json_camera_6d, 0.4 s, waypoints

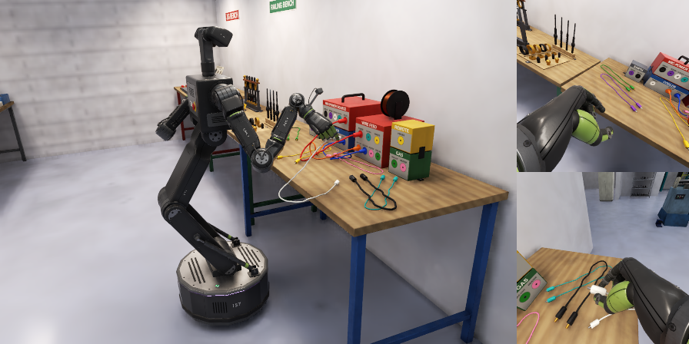R 325 -146 1590, 62 65 43, 29 33 -90, 4, tips 16 33 124, 16 59 125, 7 45 63, -10 43 56, -22 43 51. L -238 -319 2321, 75 64 -17, -47 33 -82, 19, tips 14 -23 124, 15 -71 125, 6 -43 74, -10 -40 66, -21 -39 59. Base. Camera 1457, -5 -94 -34
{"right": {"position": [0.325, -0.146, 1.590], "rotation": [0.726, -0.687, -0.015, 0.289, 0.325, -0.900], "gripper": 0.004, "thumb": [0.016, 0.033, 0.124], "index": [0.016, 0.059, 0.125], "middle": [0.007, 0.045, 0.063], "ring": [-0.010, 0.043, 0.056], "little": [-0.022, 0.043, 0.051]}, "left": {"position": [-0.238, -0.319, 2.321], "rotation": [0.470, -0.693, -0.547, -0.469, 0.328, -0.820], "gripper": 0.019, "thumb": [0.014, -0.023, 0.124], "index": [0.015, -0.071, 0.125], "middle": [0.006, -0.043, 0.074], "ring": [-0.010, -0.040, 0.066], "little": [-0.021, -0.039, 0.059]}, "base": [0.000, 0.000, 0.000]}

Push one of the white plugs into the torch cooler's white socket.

{"right": {"position": [0.326, -0.145, 1.588], "rotation": [0.726, -0.687, -0.015, 0.289, 0.325, -0.901], "gripper": 0.000, "thumb": [0.017, 0.047, 0.120], "index": [0.018, 0.046, 0.120], "middle": [0.007, 0.046, 0.062], "ring": [-0.010, 0.043, 0.055], "little": [-0.022, 0.042, 0.051]}, "left": {"position": [-0.237, -0.319, 2.319], "rotation": [0.471, -0.693, -0.547, -0.469, 0.328, -0.820], "gripper": 0.019, "thumb": [0.014, -0.023, 0.124], "index": [0.014, -0.071, 0.125], "middle": [0.006, -0.043, 0.074], "ring": [-0.010, -0.040, 0.066], "little": [-0.021, -0.039, 0.060]}, "base": [0.001, 0.004, 0.006]}
